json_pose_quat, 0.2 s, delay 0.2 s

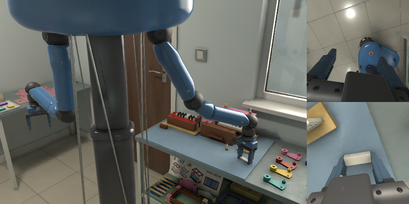R 63 -674 755, 1 0 -100, -88 -47 -1, 56. L 310 440 899, 0 0 -100, 30 -95 0, 94. Base. Camera -1088 -81 1563, 93 -8 -37, -9 -100 -1
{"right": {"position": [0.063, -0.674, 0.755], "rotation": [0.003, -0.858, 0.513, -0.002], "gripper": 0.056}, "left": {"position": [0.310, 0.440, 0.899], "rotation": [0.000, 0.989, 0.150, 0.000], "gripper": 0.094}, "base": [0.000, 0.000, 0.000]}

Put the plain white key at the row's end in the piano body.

{"right": {"position": [0.064, -0.674, 0.760], "gripper": 0.048}}
